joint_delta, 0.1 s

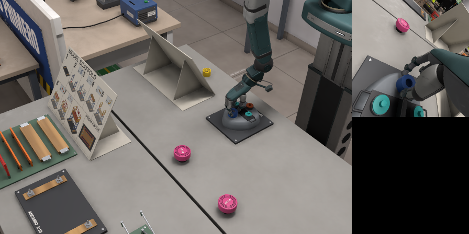R joints 17 78 119 -53 1, 437 -97 84, 0 1 -100, 96 -30 0, 14, tips 10 24 125, 30 63 125, 6 45 70. Torso joints 923. Base. Camera 1435 915 1269, -43 -62 -66, -82 57 0

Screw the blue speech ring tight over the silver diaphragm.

R504501499500496487t507514495i490488495m500500499
